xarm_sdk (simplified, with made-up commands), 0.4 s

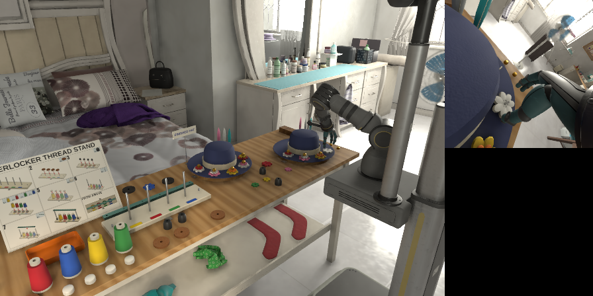R 459 -253 75, 0 0 -100, 5 -100 0, 61, tips 12 2 105, 20 76 106, 5 77 105. Base. Camera -484 1195 784, 72 -56 -40, -62 -78 -2
arm.set_servo_cartesian([458.6, -253.5, 75.0, -179.8, 0.1, 2.6])
arm.set_gripper_position(646)
arm.move_thumb(12.3, 2.5, 104.7)
arm.move_index(20.0, 75.9, 105.7)
arm.move_middle(5.0, 76.8, 105.3)
base.move(0.0, 0.0, 0.0)

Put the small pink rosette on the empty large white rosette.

arm.set_servo_cartesian([453.3, -214.9, 103.9, -179.8, 0.2, 7.8])
arm.set_gripper_position(557)
arm.move_thumb(12.3, 6.5, 104.7)
arm.move_index(20.1, 72.9, 105.7)
arm.move_middle(5.0, 71.8, 105.3)
